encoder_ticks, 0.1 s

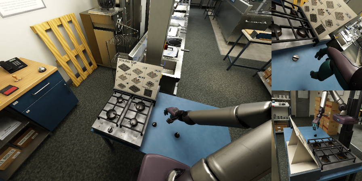R joints 36 43 40 128 -1 -11 -46, 446 81 164, 0 0 -100, 80 59 0, 50, tips 15 14 124, 23 80 125, 6 80 125, -10 40 66, -22 39 60. Torso joints 823. Base. Camera 16 181 886, 62 23 -75, 35 -94 0
2454,2540,2503,3505,2033,1925,1528,50,15,14,124,23,80,125,6,80,125,-10,40,66,-22,39,60,823,0,0,2048

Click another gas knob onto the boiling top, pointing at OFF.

2532,2555,2490,3450,2019,1962,1539,50,15,15,124,23,80,125,7,80,125,-10,40,66,-21,39,60,823,0,0,2048
